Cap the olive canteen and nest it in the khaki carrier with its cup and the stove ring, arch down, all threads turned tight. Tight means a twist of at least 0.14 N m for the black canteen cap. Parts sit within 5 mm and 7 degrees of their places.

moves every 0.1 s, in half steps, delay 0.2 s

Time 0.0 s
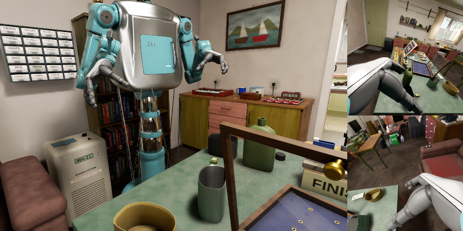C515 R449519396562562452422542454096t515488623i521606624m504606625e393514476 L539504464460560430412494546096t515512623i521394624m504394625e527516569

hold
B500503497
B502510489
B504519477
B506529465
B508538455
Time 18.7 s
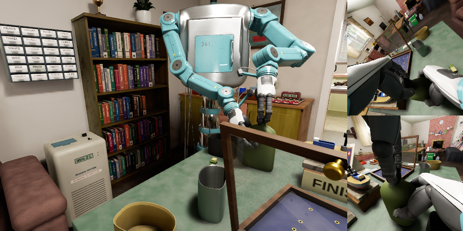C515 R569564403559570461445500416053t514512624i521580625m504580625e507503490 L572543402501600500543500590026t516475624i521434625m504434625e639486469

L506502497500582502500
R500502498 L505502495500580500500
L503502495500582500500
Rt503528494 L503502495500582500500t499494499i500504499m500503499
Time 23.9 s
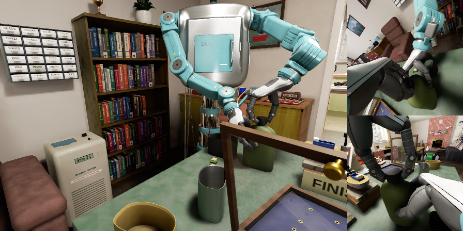C515 R569564403559571461444500417053t515512624i521580625m504580625e507503490 L572544402501600500599499514031t515476624i522430626m504430625e629477460

L498500500500420500500t500502500e554498520
L496498501498422502500e534516523
Rt502527495 L496498501498422502500
Rt502528494i499483497 L498498500500418502500t500501500m500499500
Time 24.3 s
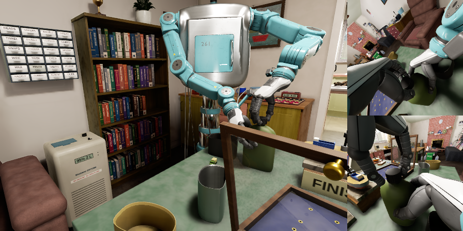C515 R569564403559571461444500417053t515512625i521580625m504580625e507503490 L572544402501600500576499565036t515478624i522426626m504427625e641478464

Rt502529494i499482497m501490498 L498498498500408500500
Rt502531494i500481497 L497500496498400500500t500502500
L499500494498394500500
Rt502530494 L499500496500390500500
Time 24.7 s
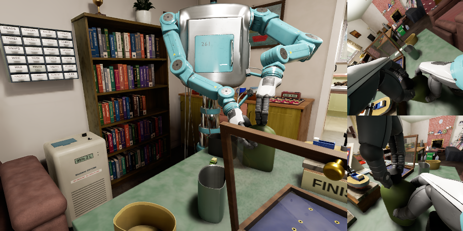C515 R569564403559571461444500417053t515512624i521580625m504580625e507503490 L572544402500600500520500598038t515479624i522426626m504426625e638485468

L500500498500388498500
Rt502528494i499482497 L500500498500388498500t500497501i500505500m500504500
L500500498500390498500t500496501i500506500m500505500e386498486
L500500500502394498500t500495500i500506500m500505500
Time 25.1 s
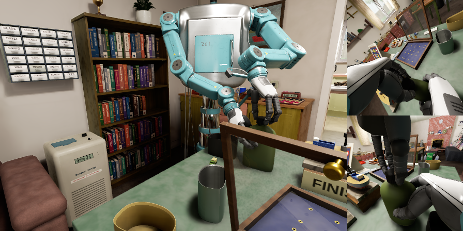C515 R569564403559571461444500417053t515512624i521580625m505580625e507503490 L572544401499600500453500588037t515480624i522427626m504427625e619492468

L500500500502406498500t500494500i500506500m500505500
Rt502527495i499483497m500491498 L500502502502426498500t500499500i500506500m500505500e416458483
L500500502500458498500i499501500m500505500
Lt501495499i499504499m500501500
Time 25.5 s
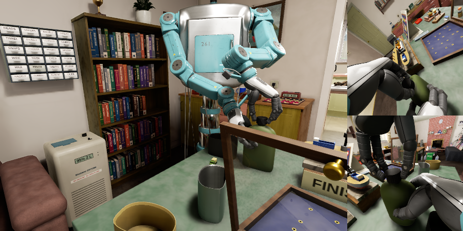C515 R569564403559571461444500417053t515512624i521580625m504580625e507503490 L572543401500600500407500536028t514477625i522434626m504434626e598487464

Lt502487497i499506498m501501499
R500500500 Lt502485496i500508497m501502498
Lt501488497
hold
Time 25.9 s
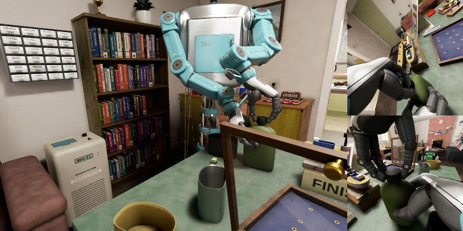C515 R569564403559571461445500417053t515512624i521580625m504580625e507503490 L572544401500600500406500534026t515474624i522434626m504433625e597485464

L500500500500510502500t501490498i499508498m500504499
L500500500500536502500
L500500502502566500500
L500500502500590500500e603522508
L500502502500604500500
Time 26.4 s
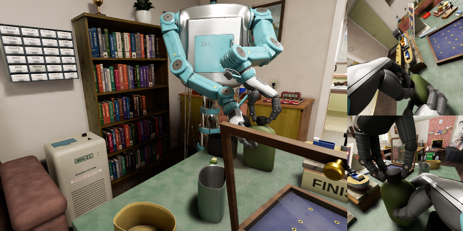C515 R569564403559571461444500417053t515512624i521580625m504580625e507503490 L572544401500600500417500556026t515474624i521434625m504433625e605488465

L501502504500610500500t500489498i499509498
L501502504500610500500t500488497e609484509
L500502502500610500500
L502502502502610502500
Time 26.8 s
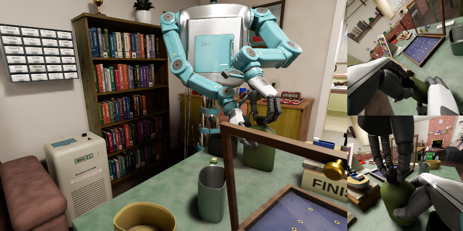C515 R569564403559571461444500417053t515512624i521580625m504580625e507503490 L572544402501600500470500595026t515474624i521434626m504433625e628489467

L502502502502610502500t500489498
L502502502502606502500e544444483
L502502500500592502500
L504502497500576502500
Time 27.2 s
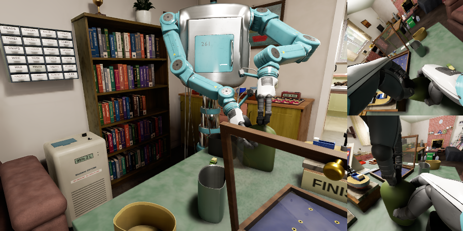C515 R569564403559571461444500417053t515512624i521580625m504580625e507503490 L572544402501600500547499588026t515474624i521434626m504433625e641480466

L504502497500570500500
L504502497500570500500
L504502497500572500500
Rt504527495i500484498 L504502497500574500500t500492498i500506498m500503499
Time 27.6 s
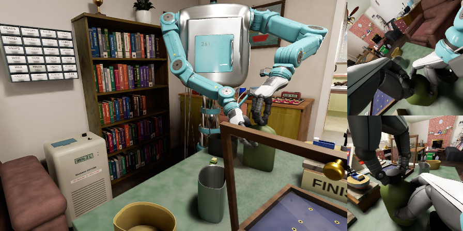C515 R569564403559571461444500417053t515512624i521580625m504580625e507503490 L572544402501600500587500550026t515474625i521434626m504433625e640475462

L502504498500576500500t500498500i500502500m500501500
L502504498500564500500t500501500i500499500m500499500
L502502500500510498500t500501500i500499500m500498500
L502502500502456498500t499502500i500498500m500498500e551498514
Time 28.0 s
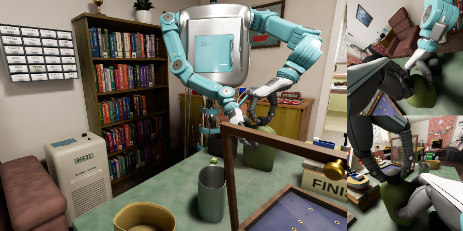C515 R569564403559571461444500417053t516512624i521580625m504580625e507503490 L572544402499600499600501495027t515475625i521432626m504433626e626476458

L502502502502428498500t499503500i500498500m500497500
L500500500500424500500t500506500i500493500m500494500
L498500500500424500500t500504500e548498519
Rt501528495i499483497 L496498503500424502500i500497500m500497500e530520526
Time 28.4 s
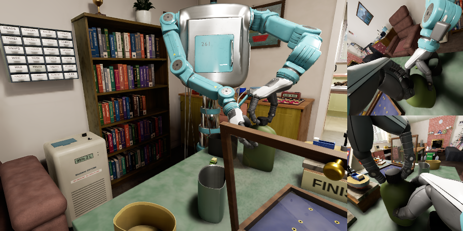C515 R569564403559571461444500417053t516512624i521580625m504580625e507503490 L573544402501600500596499529033t515477625i521430626m504429626e637475461

L496498503500424502500e515540530
L500498498498420500500m500501500
L499500496498410500500
L497498494498402500500
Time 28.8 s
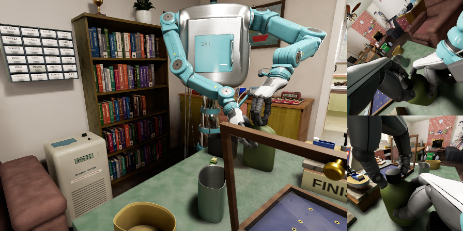C515 R569564403559571461444500417053t515512624i521580625m504580625e507503490 L572544403501600501562499579040t515481625i521426626m504426625e641481467

L499500496500394500500
L501500496500390500500
L500500498500388498500e406526493
L500500498500388498500t500496500i500505500m500504500
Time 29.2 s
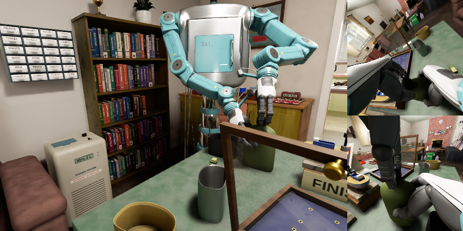C515 R569564403559571461444500417053t515512624i521580625m504580625e507503490 L572544402499600501503499600040t515481625i521426626m504426625e631490469

L500498498500390498500t500494500i500507500m500505500
L500500500502392498500t500494500i500507500m500505500
L500500500502404498500t500495500i500507500m500506500e390468483
L500502502502424498500t501499500i500503500m500505500e413456477
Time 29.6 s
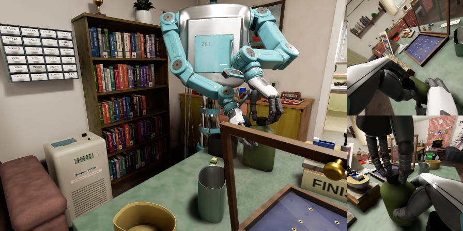C515 R569564403559571461444500417053t515512624i521580625m504580625e507503490 L572544401499600500424499565030t514476625i521432626m504431625e608491467

L500500502502456498500t501497499i500503499m500501499
Lt502492498i499505498m500501498
Rt504529494 L500502502500498500500t501488497i499507498m501503499
Lt501487497i499508498m501504499
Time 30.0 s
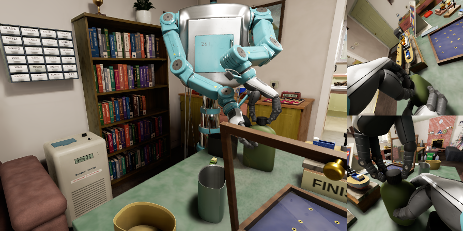C515 R569564403559571461445500417053t514512624i521580625m504580625e507503490 L572544401500600500406500534027t515475625i522434626m504432625e596485464

hold
L498500500500518500500
L498500500500548500500
L500502502500578500500
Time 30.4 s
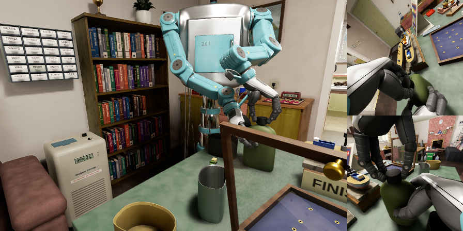C515 R569564403559571461445500417053t515512624i521580625m504580625e507503490 L572544401500600500406500535026t515474624i521434626m504433625e598486464

Rt503528495 L502502502500598500500e613518508
L500500502500608500500
L501502504502610500500
Rt502527495i500484498 L501502504502610500500t495489497i500510497m500503499e605480508
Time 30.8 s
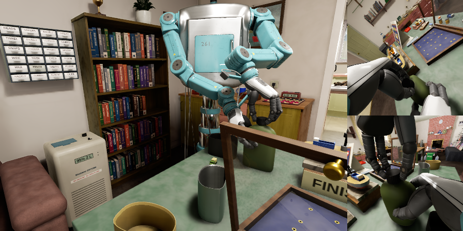C515 R569564403559571461444500417053t516512624i521580625m504580625e507503490 L572544401500600500441500581026t518474624i521433626m504433625e619490466

R500500500 L500500500498468500500
Lt491490497
L492500501
hold
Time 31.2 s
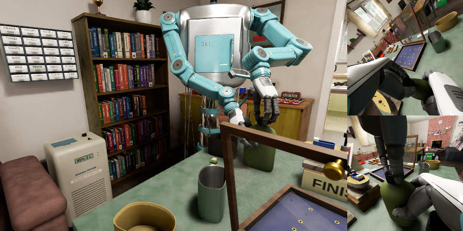C515 R569564403559571461444500417053t516512625i521580625m504580625e507503490 L571544402500600499455501589026t515474624i522434625m504432625e621490466

hold
Rt502526496i499485498 Lt499494499i500505499m500503499
Rm500492499 Lt500499500i500501500m500501500
Lt500501500i500499500m500499500
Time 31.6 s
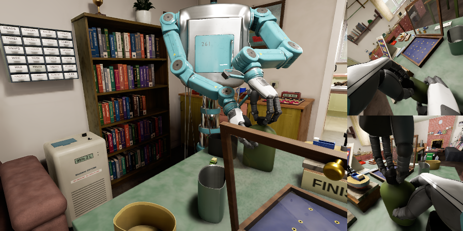C515 R569564403559571461444500417053t516512625i521580625m504580625e507503490 L572544401501600499454501589026t514474624i522434625m504432625e620490466

Rt502528495i500484498 Lt500501500i500498500m500498500
Lt499501500i500498500m500497500
Rt502529494i499483497m500491498 Lt499502500i500498500m500497500
Lt500505500i500494500m500496500
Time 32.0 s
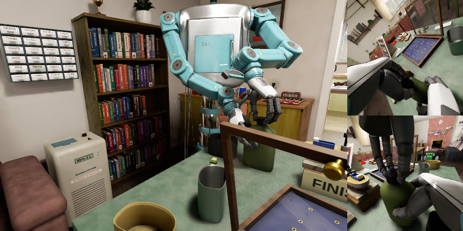C515 R569564403559571461444500417053t516512625i521580626m504580625e507503490 L572544401501600499454501589030t515476624i522431626m504430625e620490466

Li499495500
Ri500482497 Lt501502500
L500500500
L502500500500496500500
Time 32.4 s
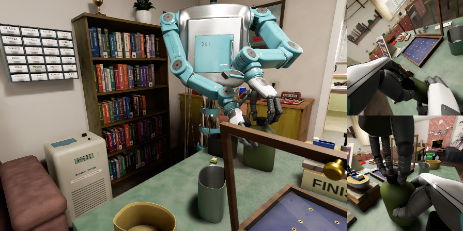C515 R569564403559571461444500417053t516512625i521580625m504580625e507503490 L572544401501600499454501589039t515480624i521426626m504426625e620490466

L504498501502480502500
L504498501502464502500
L502500500500448500500
Rt501528495i499483497 L500500498500436500500t500495500i500506500m500505500
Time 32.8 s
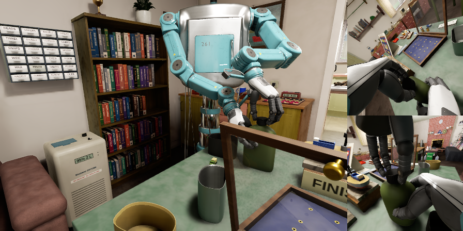C515 R569564403559571461444500417053t516512625i521580625m504580625e507503490 L572544402500600500439500579039t515480624i521426626m504426625e617490466

L500498498500422500500e413478487
L500500498500416500500t500495500i500507500m500505500
L500500500500422500500t501500500i500507500m500505500e410446480
Rt501526495i500484497 L500502502500442498500t501501500i500507500m500505500
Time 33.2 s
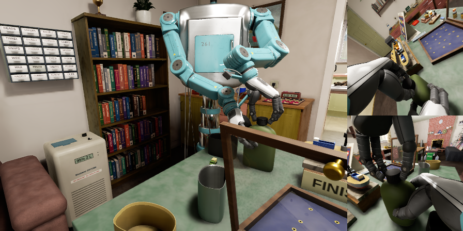C515 R569564403559571461444500417053t516512625i521580625m504580625e507503490 L572544401499600500409499542030t514477624i521432626m504431625e600487464

L502498500500468498500i500501499m500505500
Rt502527495 Lt501499500i500502499m500501500
Rt502529494i499483497 Lt501493499i500506499m500501499
L502502500t502489498i499509498m500502498
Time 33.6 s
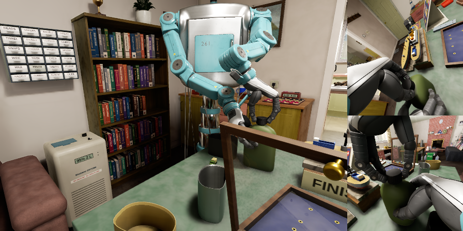C515 R569564403559571461445500417053t515512625i521580625m504580625e507503490 L572544401500600500401500515029t514479625i521435626m504435626e590479462

Lm500503499
Lt502485497i499510497m500504499
L500500500500502500500t502484497i499511497m500505499
L500500500500514500500e529504493
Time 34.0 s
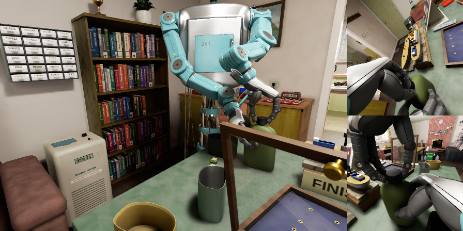C515 R569564403559571461445500417053t515512625i521580625m504580625e507503490 L572544401500600500401500516026t514477624i521436626m504435625e590479462

L500500500500528500500e553508488
L500500500500538500500t501485496e563506488
L500500502500540500500t500483496i500513496m501504498
L500500502502528500500t499485496i500512496
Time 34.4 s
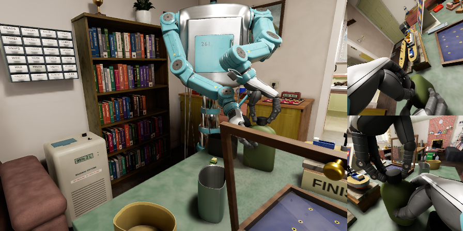C515 R569564403559571461444500417053t516512625i521580625m504580625e507503490 L572544401500600500405500532025t516477625i521436626m503436625e599481460

Lt497484496i500513496
Rt501528495i500483498 Lt495482495i499514495
Lt495480494i499515495m500504498
Lt494480494
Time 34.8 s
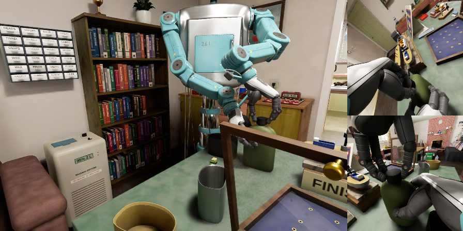C515 R569564403559571461444500417053t516512625i521580625m504580625e507503490 L572544401500600500410500543025t519476624i521436626m504437625e603481460

Rt500526495i500484498m500492498 L498500500498512500500t494483496i499514496
L498500500498540500500t493485496i500513496m501503499
L498500502500568502500t493486496i500512496
Rt499528495 L498502502500590502500t491487496m501502499e599498500
L498502502500592500500t489488497i500511497
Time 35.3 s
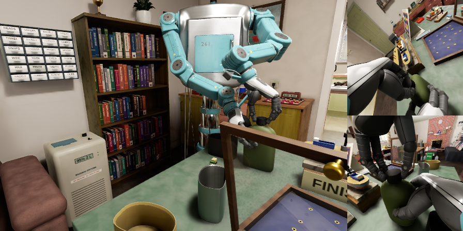C515 R569564403559571460444500417053t517512625i521580625m504579625e507503490 L572544401500600500419500558024t520476624i521435626m504437625e611483461

R500500500500500500500 L500500500500484500500i500513496
Lt487490497i500511497
Lm501503499
hold
